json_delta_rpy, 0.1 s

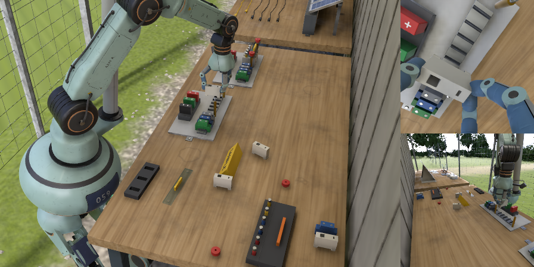R 172 499 109, -1 -1 -100, 94 35 -1, 35, tips 0 -60 146, 6 7 145, -5 6 145. Base. Camera 895 -664 935, -46 65 -60, 82 57 0

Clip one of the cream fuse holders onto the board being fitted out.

{"arm": {"position": {"x": 0.1, "y": 0.4, "z": -4.0}, "grip": 0.14}}
